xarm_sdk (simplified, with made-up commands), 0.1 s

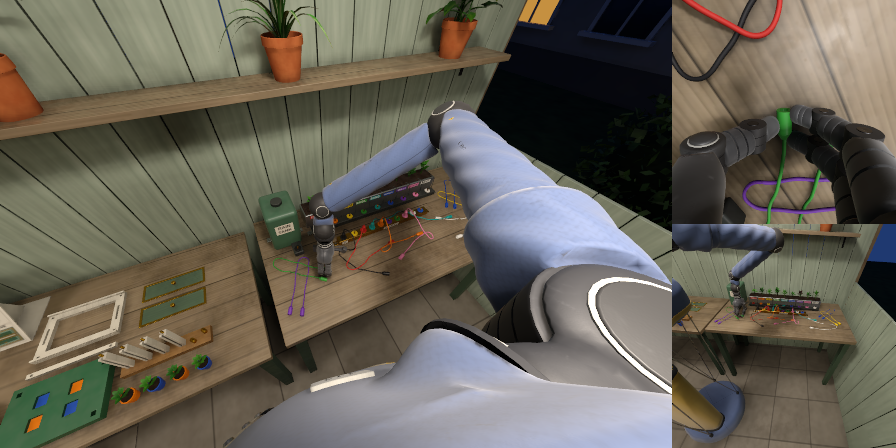R 617 -202 862, 0 -1 -100, -86 51 0, 8, tips 0 -16 176, 15 15 178, -15 14 178. Base. Camera 129 -38 1734, 61 -26 -75, -40 -92 0
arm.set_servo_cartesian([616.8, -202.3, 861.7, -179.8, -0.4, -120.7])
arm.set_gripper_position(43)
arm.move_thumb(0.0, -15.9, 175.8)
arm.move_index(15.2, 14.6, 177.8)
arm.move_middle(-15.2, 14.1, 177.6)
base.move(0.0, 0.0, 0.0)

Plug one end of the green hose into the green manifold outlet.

arm.set_servo_cartesian([615.9, -202.5, 860.2, -179.9, -0.5, -120.8])
arm.set_gripper_position(0)
arm.move_thumb(0.0, 10.7, 161.7)
arm.move_index(15.2, -7.0, 168.0)
arm.move_middle(-15.2, -5.6, 168.0)
base.move(0.0, -0.1, 0.0)
